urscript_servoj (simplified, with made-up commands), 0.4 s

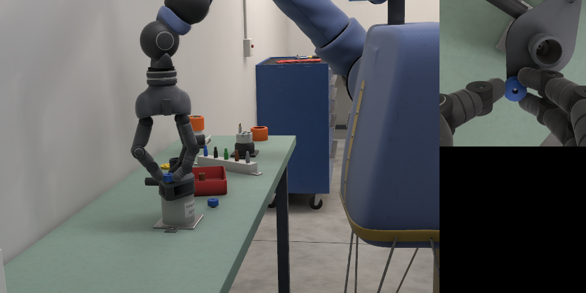R joints 140 -7 -114 104 -46 40 7, 559 275 127, 0 1 -100, -94 -33 -1, 12, tips 0 -19 176, 15 15 177, -15 18 178. Torso joints 506. Base. Camera 338 1512 435, 9 -98 -20, -100 -8 -4
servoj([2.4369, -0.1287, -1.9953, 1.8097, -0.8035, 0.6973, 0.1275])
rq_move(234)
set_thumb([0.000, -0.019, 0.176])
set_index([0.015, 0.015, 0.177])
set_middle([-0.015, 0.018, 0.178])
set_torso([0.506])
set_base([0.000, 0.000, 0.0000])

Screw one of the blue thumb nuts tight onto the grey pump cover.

servoj([2.3650, -0.1026, -1.9174, 1.8003, -0.9374, 0.6603, 0.7352])
rq_move(255)
set_thumb([0.000, 0.009, 0.162])
set_index([0.015, -0.005, 0.168])
set_middle([-0.015, -0.007, 0.166])
set_torso([0.507])
set_base([0.000, 0.000, -0.0003])
